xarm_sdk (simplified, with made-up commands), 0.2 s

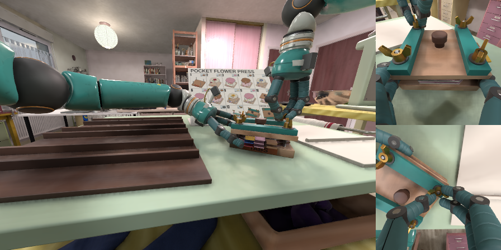R 530 -208 876, 0 0 -100, 28 -96 0, 6, tips 0 -12 145, 12 13 147, -12 8 146. L 528 -106 823, -32 -85 -42, -92 38 -7, 117, tips 0 68 146, 12 -67 146, -12 -65 147. Base. Camera 183 9 923, 97 9 -23, 9 -100 0
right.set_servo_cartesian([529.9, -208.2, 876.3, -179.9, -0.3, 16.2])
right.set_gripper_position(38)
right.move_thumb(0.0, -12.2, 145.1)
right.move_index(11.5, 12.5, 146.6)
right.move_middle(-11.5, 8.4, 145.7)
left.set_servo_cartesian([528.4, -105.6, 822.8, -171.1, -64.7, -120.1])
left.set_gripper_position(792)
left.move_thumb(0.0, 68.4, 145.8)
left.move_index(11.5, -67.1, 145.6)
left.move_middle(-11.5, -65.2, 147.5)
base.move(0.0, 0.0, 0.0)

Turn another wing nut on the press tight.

right.set_servo_cartesian([529.6, -206.3, 875.8, -179.9, 0.0, -7.1])
right.set_gripper_position(14)
right.move_thumb(0.0, -9.7, 144.4)
right.move_index(11.5, 8.9, 145.5)
right.move_middle(-11.5, 8.4, 145.8)
left.set_servo_cartesian([528.5, -105.6, 819.8, -170.5, -64.5, -120.6])
left.set_gripper_position(690)
left.move_thumb(0.0, 37.7, 148.8)
left.move_index(11.5, -55.7, 147.8)
left.move_middle(-11.5, -34.1, 150.5)
base.move(0.0, -0.1, 0.0)
